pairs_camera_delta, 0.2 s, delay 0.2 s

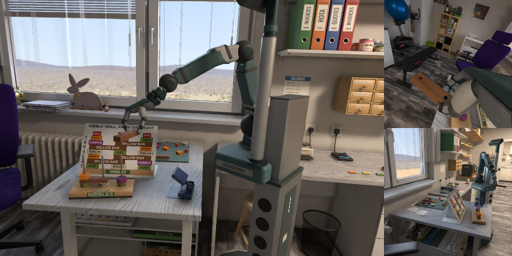R -231 9 952, -10 98 -18, -99 -8 15, 26, tips 15 24 124, 24 66 125, 7 63 126. Base. Camera 1341, 4 -97 -23

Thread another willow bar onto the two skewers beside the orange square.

position x=-19 y=+52 z=-92 rotation rx=-0.1 ry=-7.7 rz=-1.6 grip=-15 thumb thumb_x=+2 thumb_y=+18 thumb_z=-5 index index_x=-1 index_y=-9 index_z=-3 middle middle_x=+0 middle_y=-7 middle_z=-3
